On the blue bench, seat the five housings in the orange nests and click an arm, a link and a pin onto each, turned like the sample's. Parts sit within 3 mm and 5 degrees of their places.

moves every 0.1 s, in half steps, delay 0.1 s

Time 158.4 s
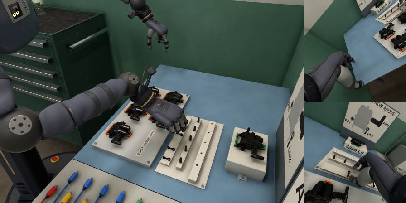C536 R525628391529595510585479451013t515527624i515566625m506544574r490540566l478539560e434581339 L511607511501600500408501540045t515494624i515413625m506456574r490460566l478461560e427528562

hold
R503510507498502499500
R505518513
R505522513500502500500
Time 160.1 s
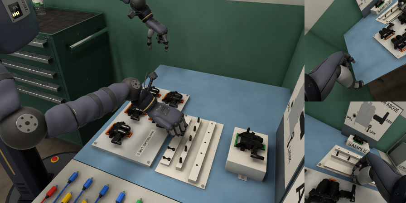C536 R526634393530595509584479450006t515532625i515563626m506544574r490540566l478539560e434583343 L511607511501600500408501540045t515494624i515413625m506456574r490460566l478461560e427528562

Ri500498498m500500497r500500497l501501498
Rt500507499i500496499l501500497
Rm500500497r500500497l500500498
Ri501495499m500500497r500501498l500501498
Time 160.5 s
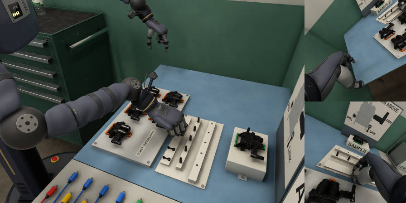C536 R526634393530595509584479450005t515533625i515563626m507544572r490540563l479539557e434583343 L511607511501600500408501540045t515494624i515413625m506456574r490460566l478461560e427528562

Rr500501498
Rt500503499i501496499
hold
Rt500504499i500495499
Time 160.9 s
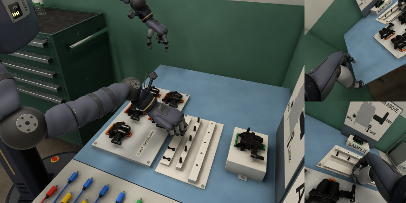C536 R526634393530595509584479450005t515534625i516563626m507544569r490541561l479540556e434583343 L511607510501600500408501540045t515494624i515413625m506456574r490460566l478461560e427528562

R500496500
R500488500
R496466502
R487438508501498498500t500503499i501496499e507484483
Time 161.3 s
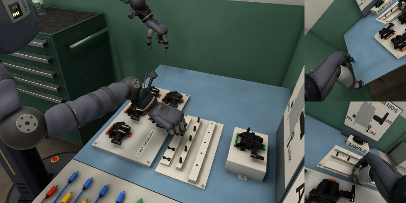C536 R525631394529595509584479450005t515534625i515563626m507544569r490541561l479540556e434583343 L511607510501600500408501540045t515494624i515413625m506456574r490460566l478461560e427528562

R465434527499496497500i501497499e502488482
R434456547496494495500m500500501r500500501l500499501e490504493
R412484561496492495500
R407504565496490495500t500504499i500494498
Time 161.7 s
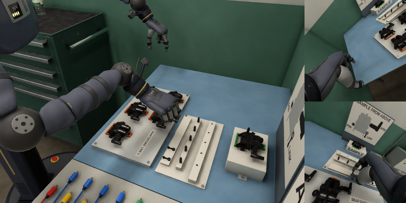C536 R513621402532594509585475454005t515534624i516563626m507544570r490541562l479539556e432583341 L511607510501600500408501540045t515494624i515413625m506456574r490460566l478461560e427528562

R423526556498492496500r500500499l500500499
R452548535499496497500m500500499
R476546518i501495499e486514510
R491526506500498500500t500505499r500501499l501501499
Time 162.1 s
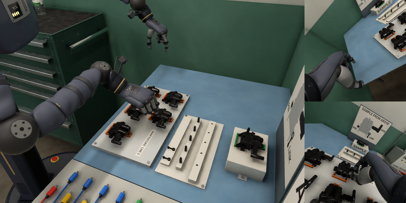C536 R502628410534594509586473457005t515533624i515563625m507544569r490541561l478539556e427589344 L511607511501600500408501540045t515494624i515413625m506456574r490460566l478461560e427528562

Rm500500499
hold
hold
R501504498
R501508498
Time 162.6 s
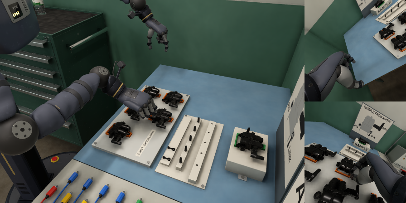C536 R502629411534594509587473458005t515534625i515563626m507544568r490541561l479540555e427588344 L511607511501600500408501540045t515494624i515413625m506456574r490460566l478461560e427528562

R499510497
R498508499
R498508499
R500508500
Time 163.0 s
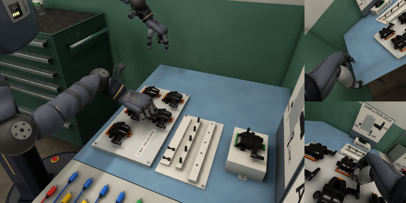C536 R502631410534594509587473458005t515534625i516563626m507544568r490541561l479540555e426589344 L511607510501600500408501540045t515494624i515413625m506456574r490460566l478461560e427528562

hold
hold
R500504500505498511500
R503506499508498520500
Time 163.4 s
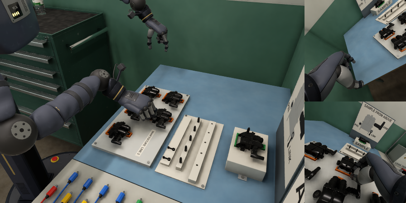C536 R502632410532594511587475458005t515534625i515564626m507544568r490541561l479540555e427589344 L511607511501600500408501540045t515494624i515413625m506456574r490460566l478461560e427528562

R503510499506500516500
R501516498503500509500
R500520500503500507500
R500524500502500508500
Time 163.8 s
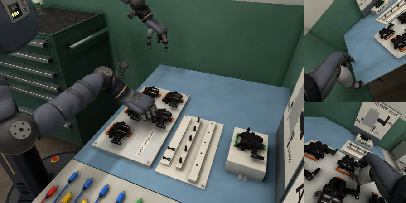C536 R502632410526596514589482458005t515534625i515564626m507544568r490541561l479540555e427588343 L510607510501600500408501540045t515494624i515413625m506456574r490460566l478461560e427528562

R498528499
R498530499502500508500
hold
hold
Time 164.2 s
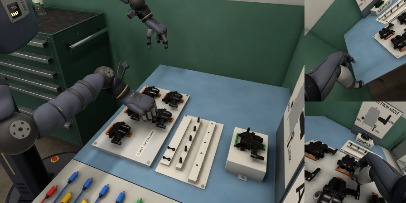C536 R502632410524596515589484457005t515533625i516563625m507544568r490541561l479540555e428588343 L510607511501600500408501540045t515494624i515413625m506456574r490460566l478461560e427528562

R497516501t500504499i500496499
R497502501t500501500i500499500
R498498499t500499500i500501500
R498496499t500497500i500502500
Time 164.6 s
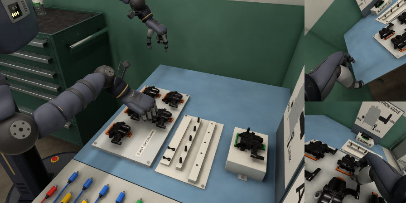C536 R502632410522596515589486457006t515533625i515564625m507544568r490541561l479540555e428588343 L511607511501600500408501540045t515494624i515413625m506456574r490460566l478461560e427528562

Rt500496500i500503500
Rt500496500i500503500
hold
Rt500497500m500500501r500500501l500500501
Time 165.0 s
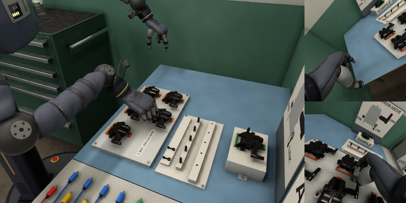C536 R502631410521597515589487457012t515529625i516568625m507544568r490541561l479540555e428588343 L511607511501600500408501540045t515494624i515413625m506456574r490460566l478461560e427528562

R501494498i499499500m500500502r500500502l500499502
R506468485498500499500l500498503e510484485
R515446464499502497500i500499500m500500502r499500502l500499503e512474467
R529456428499504494500m499500502r499500502e500468450
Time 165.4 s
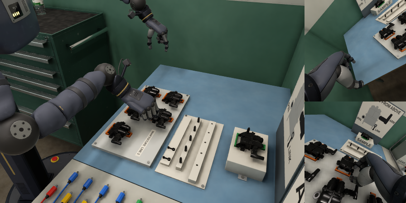C536 R503625407522596514589486457014t515527625i515567626m507544570r490541563l479539558e429585340 L511607511501600500408501540045t515494624i515413625m506456574r490460566l478461560e427528562

R542480396497506493500m499500502r500500502l500500502e487464438
R549496378497506493500m500500502e480462433
R548504380497506493500m500500502r500499501e479464442
R538520405497504493500m500500502r500499501e483478462
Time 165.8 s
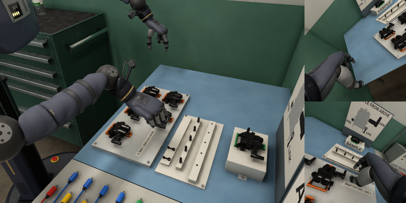C536 R512623386527596512587481454014t515527625i515567626m506544572r490541565l478539560e426577327 L511607510501600500408501540045t515494624i515413625m506456574r490460566l478461560e427528562

R525534435498504496500e486492481
R512528467
R504510491
hold
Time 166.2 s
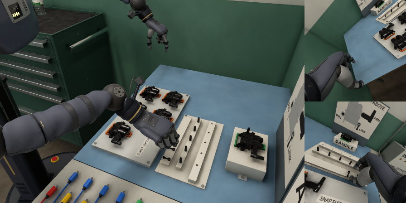C536 R517628374529595510585479452014t515527625i515567626m506543574r490540566l478539560e424576324 L511607510501600500408501540045t515494624i515413625m506456574r490460566l478461560e427528562

hold
R502508508
R505518513500498500500
R505522513
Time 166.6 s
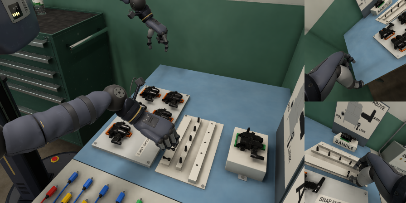C536 R517630376529595510585479453014t515527625i515567626m506543574r490540566l478539560e425577326 L511607510501600500408501540045t515494624i515413625m506456574r490460566l478461560e427528562

R503520509
R501518506
R502512501
R501508498
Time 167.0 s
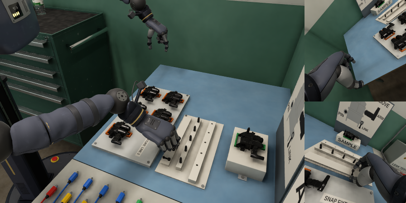C536 R518634377529595510586479453014t515527625i515567626m506543574r490540566l478539560e425579328 L511607511501600500408501540045t515494624i515413625m506456574r490460566l478461560e427528562

hold
hold
Rt501506500i500495500
hold
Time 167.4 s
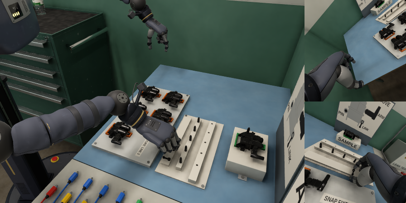C536 R518634377529595510586479453010t515530625i515565626m506543574r490540566l478539560e425579328 L511607510501600500408501540045t515494624i515413625m506456574r490460566l478461560e427528562

Rt500505500i500494500
Rt500504499i500496499
Rt500506498i500495498m500500498r500500498l501501498
Ri500495498m500500497r500500497
